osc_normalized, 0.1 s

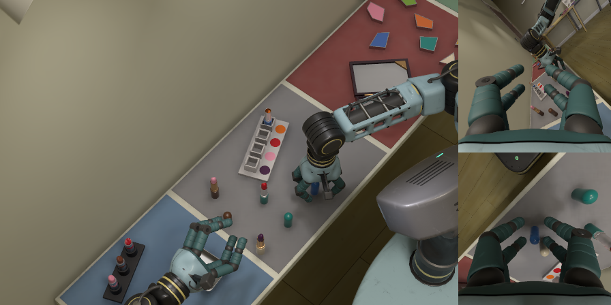R 385 -171 828, -1 0 -100, 64 77 0, 29, tips 19 -23 131, 19 22 131, -19 22 131, -19 -22 131. L 396 99 1010, 0 -100 0, -71 0 -71, 31, tips 19 24 131, 19 -24 131, -19 -24 131, -19 24 131. Base. Camera -62 527 2288, 38 -37 -85, -74 -67 -4

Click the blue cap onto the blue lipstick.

[0.000, 0.000, 0.000, 0.000, 0.000, 0.000, 0.51, 0.000, 0.015, 0.000, 0.000, -0.015, 0.000, 0.000, -0.030, -0.001, 0.000, 0.032, -0.003, 0.000, 0.000, 0.000, 0.000, 0.000, 0.000, 0.44, 0.000, 0.000, 0.000, 0.000, 0.000, 0.000, 0.000, 0.000, 0.000, 0.000, 0.000, 0.000, 0.000, 0.000, 0.000]
